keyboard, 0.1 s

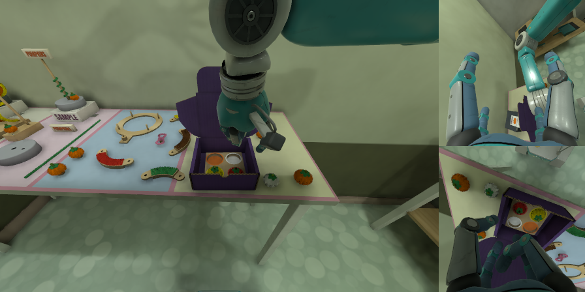R 47 193 241, 11 96 24, -89 -1 46, 35, tips 0 -38 123, -17 0 79, 0 10 123, -32 0 123. L 8 -164 181, 89 38 26, 28 -1 -96, 126, tips 0 73 123, 73 0 123, 0 -73 123, -73 0 123. Base. Head 0 40. Camera 1096, 0 64 76, 100 0 0

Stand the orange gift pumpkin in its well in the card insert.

R> d22 s2 k1 q4 x1
